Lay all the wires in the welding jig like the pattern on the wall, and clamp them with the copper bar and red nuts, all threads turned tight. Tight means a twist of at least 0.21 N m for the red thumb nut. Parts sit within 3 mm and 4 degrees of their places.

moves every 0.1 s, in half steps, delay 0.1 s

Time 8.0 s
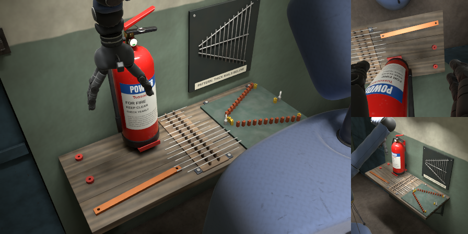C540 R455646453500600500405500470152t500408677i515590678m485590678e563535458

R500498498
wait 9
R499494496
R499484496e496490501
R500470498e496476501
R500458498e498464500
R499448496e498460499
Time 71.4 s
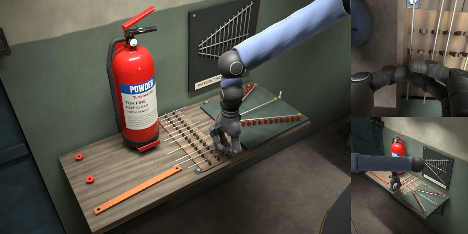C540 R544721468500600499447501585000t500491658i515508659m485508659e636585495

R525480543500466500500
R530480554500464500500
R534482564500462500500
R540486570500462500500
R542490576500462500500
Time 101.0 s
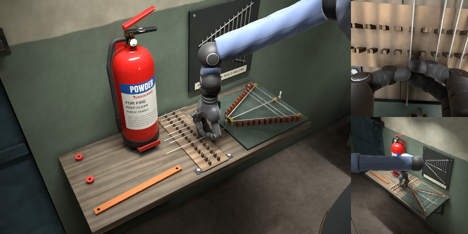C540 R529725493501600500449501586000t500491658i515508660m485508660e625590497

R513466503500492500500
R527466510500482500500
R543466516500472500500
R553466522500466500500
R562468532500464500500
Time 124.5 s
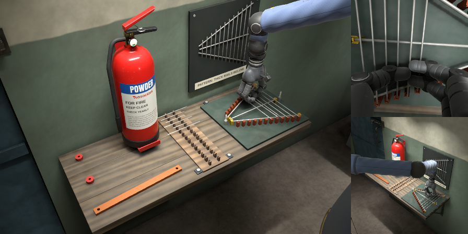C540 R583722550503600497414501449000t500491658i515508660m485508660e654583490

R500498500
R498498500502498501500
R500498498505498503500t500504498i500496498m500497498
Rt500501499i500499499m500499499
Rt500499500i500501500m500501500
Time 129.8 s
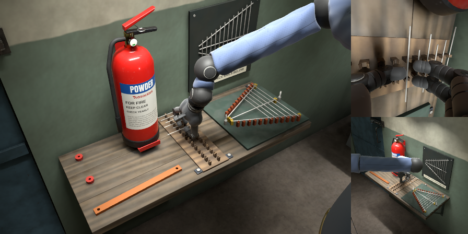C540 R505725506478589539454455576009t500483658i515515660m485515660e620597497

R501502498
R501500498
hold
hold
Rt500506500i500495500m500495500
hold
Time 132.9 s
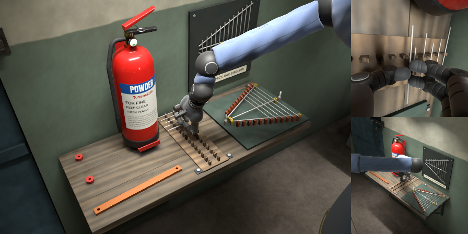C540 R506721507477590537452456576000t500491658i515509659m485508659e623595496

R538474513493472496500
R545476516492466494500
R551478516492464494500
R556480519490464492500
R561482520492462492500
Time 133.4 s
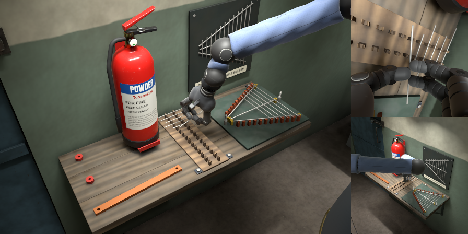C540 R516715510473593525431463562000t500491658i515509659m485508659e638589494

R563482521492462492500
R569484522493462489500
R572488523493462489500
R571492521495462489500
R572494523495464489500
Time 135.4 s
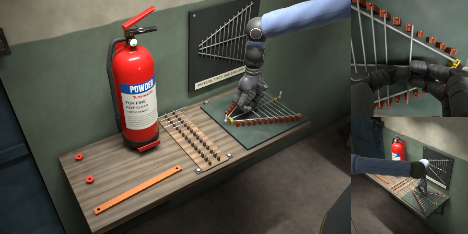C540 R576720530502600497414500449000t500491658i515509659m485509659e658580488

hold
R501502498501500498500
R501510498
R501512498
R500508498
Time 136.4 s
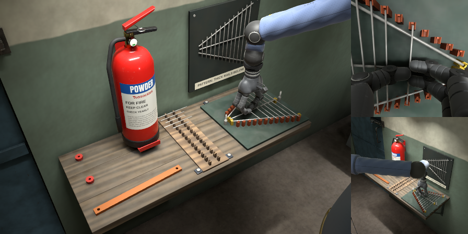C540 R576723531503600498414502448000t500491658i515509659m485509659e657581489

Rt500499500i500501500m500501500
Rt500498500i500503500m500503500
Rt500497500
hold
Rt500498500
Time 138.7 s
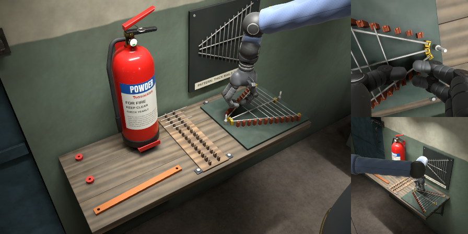C540 R564714528493600498403493477009t500483658i515515660m485515660e658580488

R434490482499538513500
R429494481501538512500
R427496479503538512500
R427500479503538512500
R429502479503536512500
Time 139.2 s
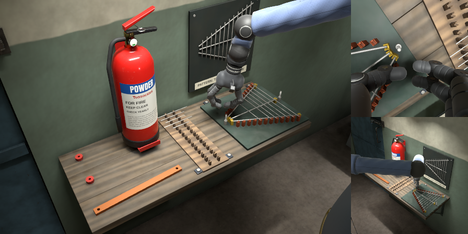C540 R544712524482598503403482515009t500483658i515515660m485515660e653582490

R428504475503536512500
R428506475505538513500e462514514
R430510476507538513500e458512515
R430510476507538513500
R434512475507538511500
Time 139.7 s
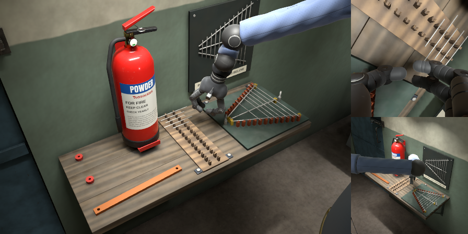C540 R527714519476596512414473543009t500483658i515515660m485515660e644586493

R438514476508538508500
R445514477508536508500
R449514478509536510500
R456512482510534508500
R461512483510530506500
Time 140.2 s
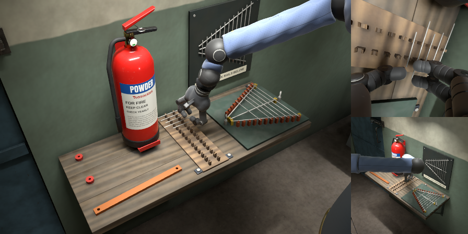C540 R509719514474593528438462568009t500483658i515515660m485515660e630591496

R468512485507526504500
R479510489505520505500
R490504492505510503500
hold
R501496498
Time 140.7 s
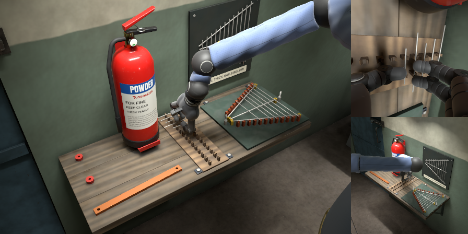C540 R502722511477590538454455577009t500483658i515515660m485515660e619596497

hold
hold
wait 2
R504498499
hold
hold
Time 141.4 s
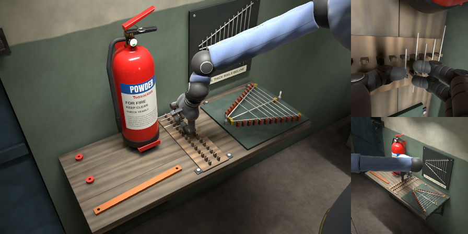C540 R502722511477589539454455577009t500483658i515515660m485515660e619596497

hold
R499504496
R497512497
R499514496500502498500
R499508496
R500504498500500500500
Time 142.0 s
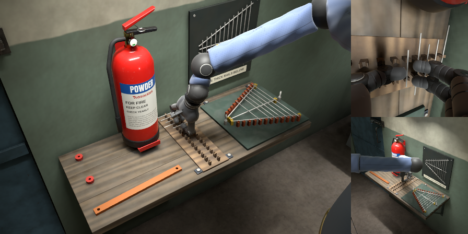C540 R502725511478590539454456577009t500483658i515515660m485515660e618598497

R501502498
hold
hold
Rt500505500i500496500m500496500
Rt500506500i500495500m500495500
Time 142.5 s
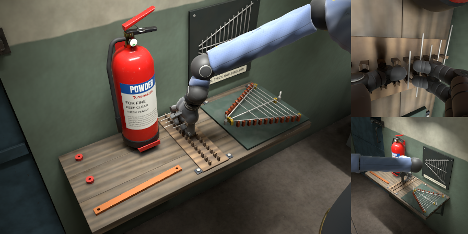C540 R502726511478590539454456577009t500483658i515515660m485515660e618598497

hold
Rt500504500i500501500m500501500
Rt500503501
Rt500500499i500498499m500498499
Rt500500498i500495498m500496498
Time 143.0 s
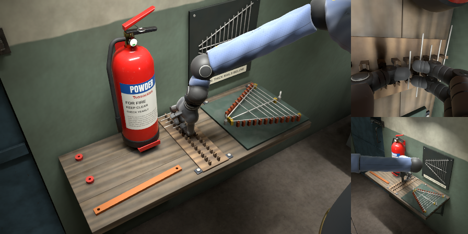C540 R502726511478590539454456577001t500490659i515514660m485513660e618598497

hold
Rt500501499i500496499m500496499
hold
hold
R501496498m500498499
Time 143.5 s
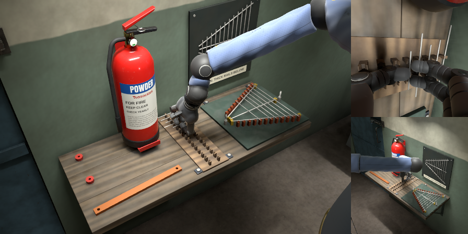C540 R502726511478590539454456577000t500490657i515511660m485511660e618598497

hold
R501494498m500498499
Rm500498499
R501494498t500501500i500497499m500497499
R501492498
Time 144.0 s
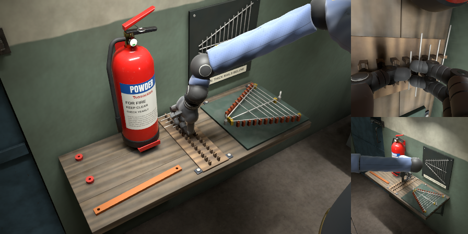C540 R502726511478590538454456577000t500491657i515510660m485511660e618598497

Rt500502499i500497498m500496498
R501492498t500503498i500496498m500496498
R501492498t500504498m500495498
R501488498
R500486498i500496498
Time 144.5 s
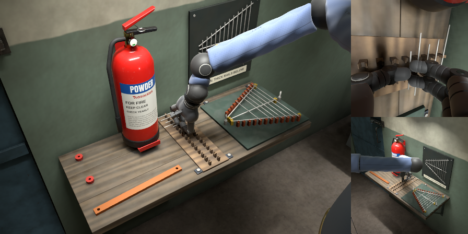C540 R502725511478590538454456577000t500491658i515509659m485508659e618598497

R500482498t500505497
R501478498i500497499
R508476498500494500500
R516474500498486499500
R527474501493478498500
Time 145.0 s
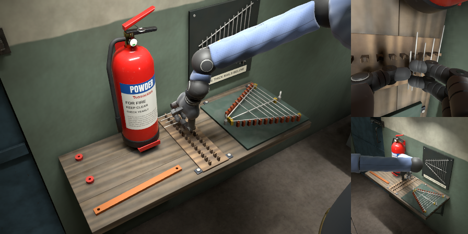C540 R503721511477590538452456576000t500491658i515508659m485508659e620596497

R536476503491472496500
R544478503491468496500
R549478504492464494500
R557478504492462492500
R559480506492462492500
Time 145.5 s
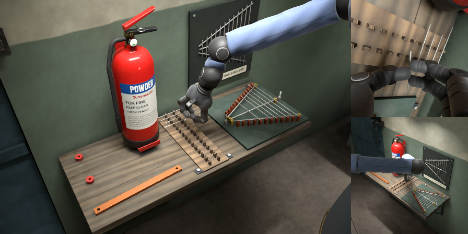C540 R513715513473593524431464562000t500491658i515508659m485508659e635590495

R562482507492462492500
R564484507492462492500
R565484506492462492500
R567486506493464489500
R565488506493464489500
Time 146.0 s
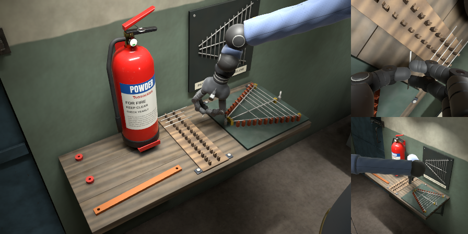C540 R528712514474596510412472539000t500491658i515508659m485508659e649584491

R565490506495462489500
R562494507495462489500
R559496506497462488500
R555498507497462488500
R551500506499462488500t500506496m500497499
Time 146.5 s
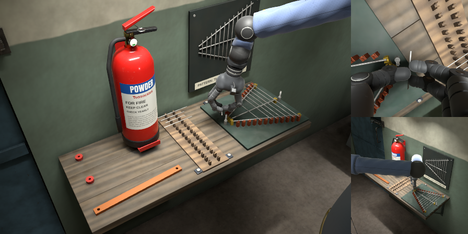C540 R546711516483598497402483505000t500491658i515508659m485508659e655581489

R544506503499462488500
R540510504501462487500
R532512502501464487500
R523516502503464487500
R515518500503466487500
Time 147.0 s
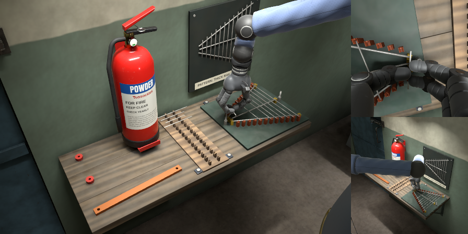C540 R556714518494600493404493472000t500491658i515509659m485509660e655582490

R508520500503468489500
R500520500502474491500
R498520499502480493500
R497512497503488495500
R499502496
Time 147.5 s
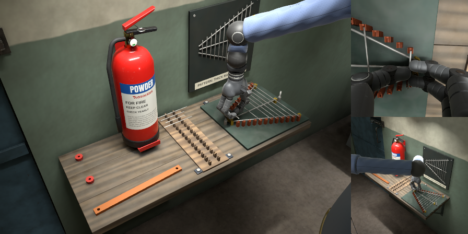C540 R558720519504600495414501449000t500491658i515509659m485509660e647585492

hold
hold
R501504498
R501510498498500500500
R503512497
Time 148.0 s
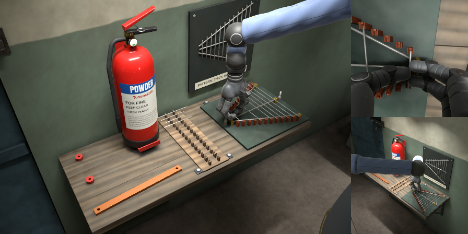C540 R557721519505600495414501449000t500491658i515509659m485509660e646586492

R501508498
R500504498
R498500500502500501500
R498500500507500504500
R500500498512498507500t500505496i500498500m500498500
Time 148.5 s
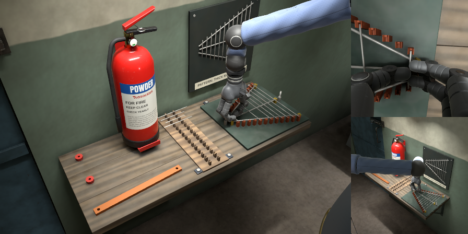C540 R557723519504600495414501449000t500491658i515509659m485509660e645587492

R501500498t500502499i500499500m500499500
Rt500499500i500501500m500501500
Rt500498500i500502500m500502500
Rt500497500i500504500m500504500
R501498498t500497500
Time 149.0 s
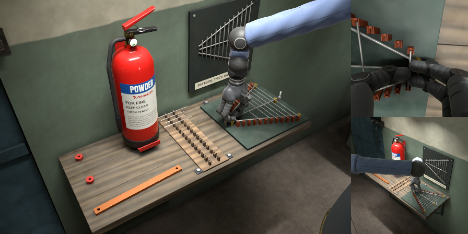C540 R557723519501600500414501448000t500490658i515509659m485509659e648586492

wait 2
Ri500502501m500502501
hold
Ri500502501
hold
Rm500502501
Ri500502501m500502502
R500492498
R500488498
R501480498i500499500
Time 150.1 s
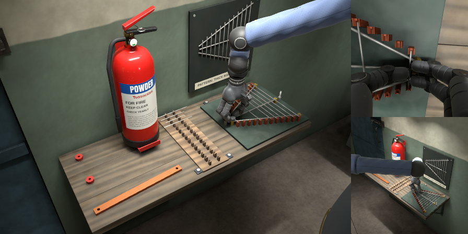C540 R557723519501600500414501448003t500487658i515512659m485512659e648585492

R501472498500502500500t500497500i500502500m500502499
R503464495499508502500
R505460495499514504500t500497500
R503460495498522507500t500498501
R495464495496528509500
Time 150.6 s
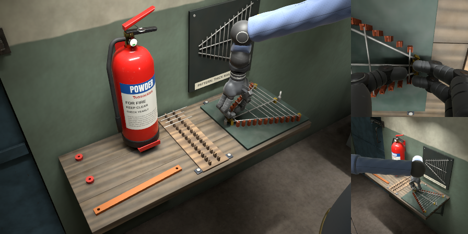C540 R558716519500600499412499453008t500484658i515515660m485515660e652583490

R484472496496532509500
R478476495497536511500
R468482496497536511500
R462486495497538513500
R453492495499538513500
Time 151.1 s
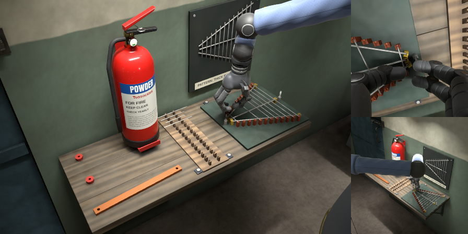C540 R553710518490600498402490480010t500483659i515515660m485515660e656581489

R449496494501538512500
R443500494501536512500
R441502494501536512500
R439506495503538512500
R437508495503538512500
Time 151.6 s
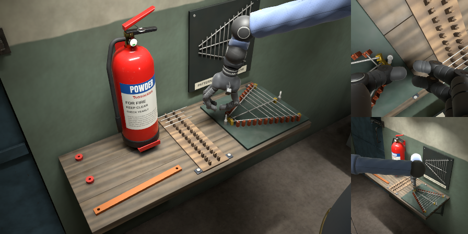C540 R539710518480598503403480514010t500483659i515515660m485515660e653582490

R435512494505538511500
R435512496505538511500e458514515
R435514494507538511500e456512515
R435512496507538511500
R438516493507536511500
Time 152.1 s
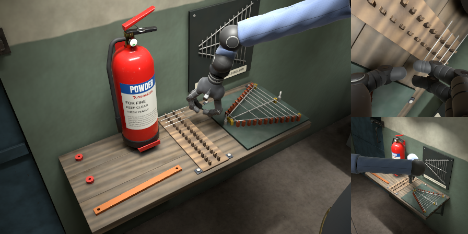C540 R522714517474596514416470545010t500483659i515515660m485515660e643586493

R443516494509536510500
R447516495508538508500
R449516492508536508500
R453514493510534508500
R462512495510530506500
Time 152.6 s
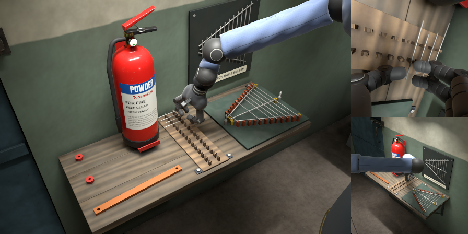C540 R508718517474593527435462566010t500483659i515515660m485515660e628592496

R470510495507526504500
R478508495505520503500
R487504497
R495498497502504501500
R501496498
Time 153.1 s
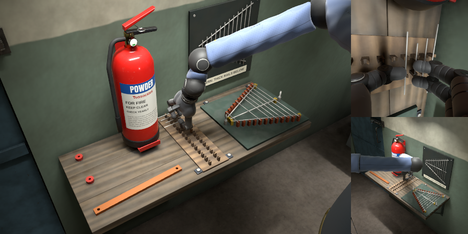C540 R499722516478590539454455577010t500483659i515515660m485515660e617597497

hold
hold
R501506498
R501514498500498500500
R501514498e489504499
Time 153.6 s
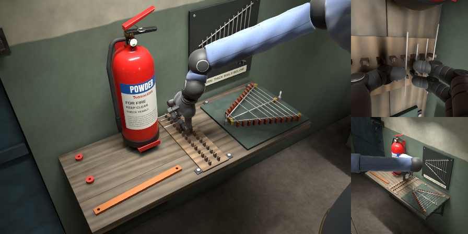C540 R499723516477589539455455577010t500483659i515515660m485515660e617598497

R501510498
R500504498500500500500
R501502498
hold
Rt500505500i500496500m500496500
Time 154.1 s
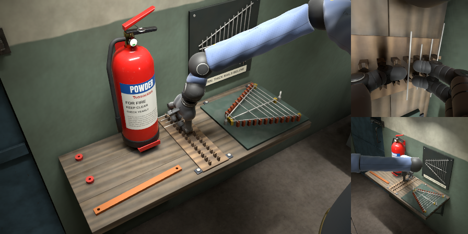C540 R499726516477589539454455576010t500483659i515515660m485515660e616598497

Rt500506500i500495500
Ri500495500m500495500
Rt500504500i500501500m500501500
Rt500499499i500499499m500499499
Rt500501498i500497498m500498498
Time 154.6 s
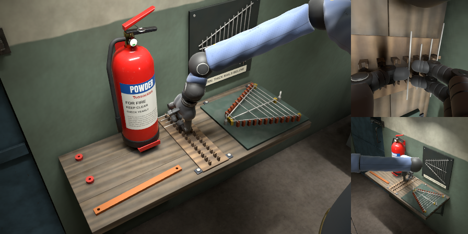C540 R499726516477589539454455576002t500489659i515513661m485513660e616598497

Rt500501498
Rm500497499
hold
hold
hold
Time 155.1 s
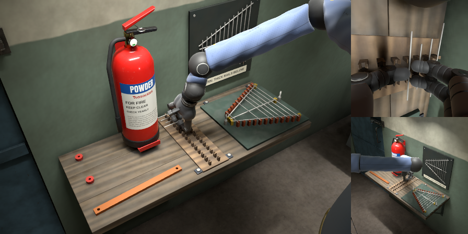C540 R499726516477589539454455576000t500490657i515512660m485512659e616598497

R501496496
hold
R500494498
Ri500497499
R500492498t500501499m500498499
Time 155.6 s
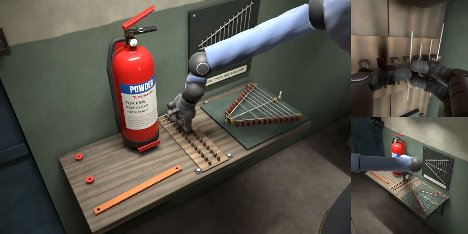C540 R499726516477589539454455576000t500490657i515511659m485511659e616598497

Rt500502499i500497499m500498499
R501492498t500503499m500497499
R501492498i500497498
R501492498t500503499i500496498m500497499
R501490498t500504498i500496499m500497499
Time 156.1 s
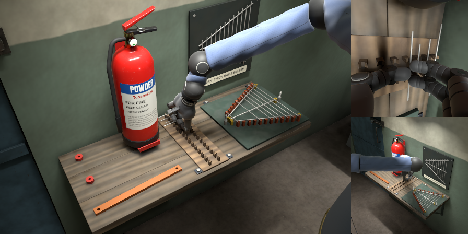C540 R499725516477589539454455576000t500491657i515509659m485509659e616598497

R501488498
R500484498
R502480500t500505497m500497499
R508476500500494498500
R519474501498486499500
